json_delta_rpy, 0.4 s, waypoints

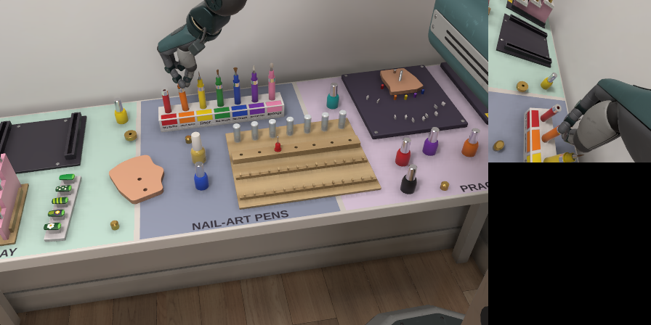R 478 506 100, 0 0 -100, 66 75 0, 0, tips 8 42 122, 18 43 120, 6 44 68. Base. Camera -391 500 674, 72 -9 -68, -17 -98 -5

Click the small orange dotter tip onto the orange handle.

{"arm": {"position": {"x": 3.2, "y": 0.4, "z": 0.4}, "rotation": {"roll": 0.1, "pitch": 0.0, "yaw": -0.1}, "grip": 0.17, "thumb": {"thumb_x": 6.8, "thumb_y": -13.7, "thumb_z": 2.7}, "index": {"index_x": -5.5, "index_y": 34.0, "index_z": 5.5}, "middle": {"middle_x": 0.0, "middle_y": -1.1, "middle_z": 6.5}}, "base": {"forward": -0.1, "left": 0.0, "turn_left": 0.0}}
